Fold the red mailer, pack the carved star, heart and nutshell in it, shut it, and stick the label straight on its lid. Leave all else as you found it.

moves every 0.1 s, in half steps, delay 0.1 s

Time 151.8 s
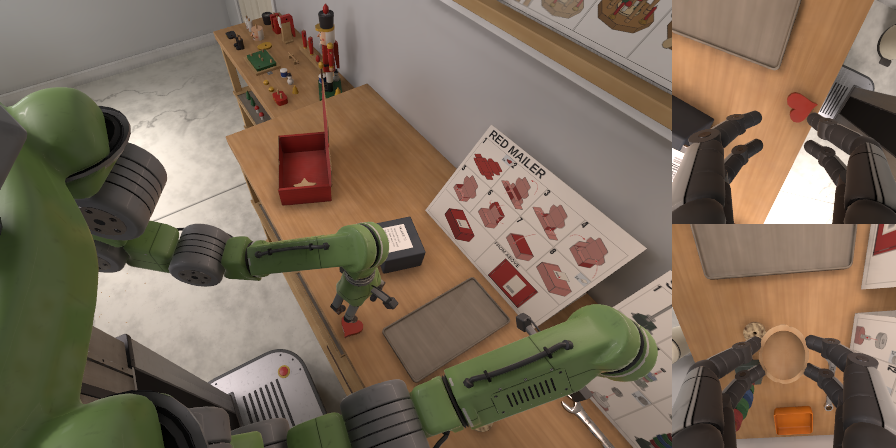C557 R579683282500600500590500544046t518469646i518531646m482529646r482470646e507638261 L503697327500600500434500425050t518533647i518467647m482467647r482533647e428648333

L479526480499474498500i500501500m500501500r500499500
L483532482499476498500
L486538487500480500500m500501500r500499500
L492542493r500499500
L496542498
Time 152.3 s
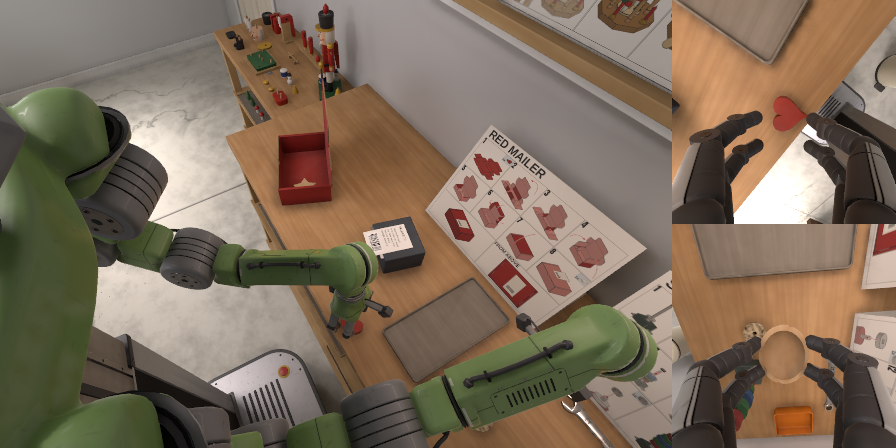C557 R579683282500600500590500544046t518469646i518531646m482529646r482470646e507638261 L499706323500600500452500412048t518532647i518468647m482468647r482532647e423651333

L498538501
L498534501
L498528501
L497522499
L497514499
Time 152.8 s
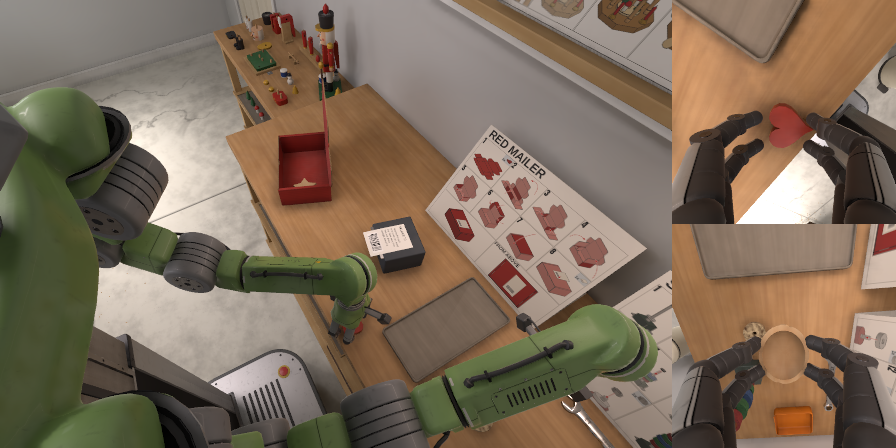C557 R579683282500600500590500544046t518469646i518531646m482529646r482470646e507638261 L499716323500600500452500413048t518532647i518468647m482468647r482532647e422655333

L497506499
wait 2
L498500501
hold
Lt500496500i500504500m500504500r500496500
L497500499t500495500i500505500m500505500r500495500
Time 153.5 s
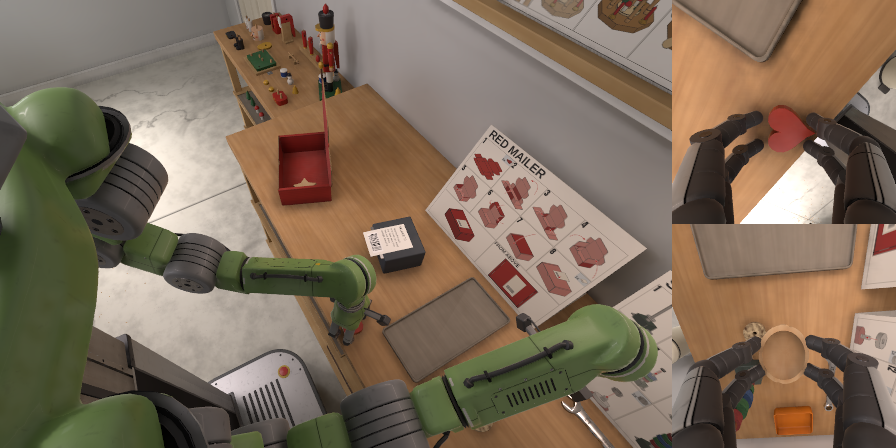C557 R579683282500600500590500544046t518469646i518531646m482529646r482470646e507638261 L499717323500600500452500413048t518532647i518468647m482468647r482532647e422656333

Lt500495500i500505500m500505500r500495500
Lt500495500i500505500m500505500r500495500
Lt500495500i500506500m500505500r500495500
Lt500499500m500501500r500495500
Li500501500r500495500
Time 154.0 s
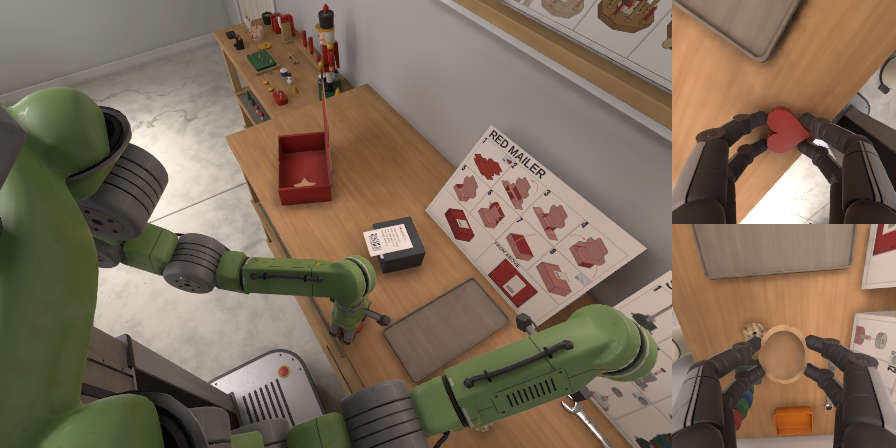C557 R579683282500600500590500544046t518469646i518531646m482529646r482470646e507638261 L499717323500600500452500413036t518526647i518474647m482473647r482525647e422656333

Lt500497499i500503499m500503499r500498499
Lt500491498i500511497m500511497r500491497
Lt500488496i500517495m500517495r500486495
L498494501i500516495
L498480501e503500501
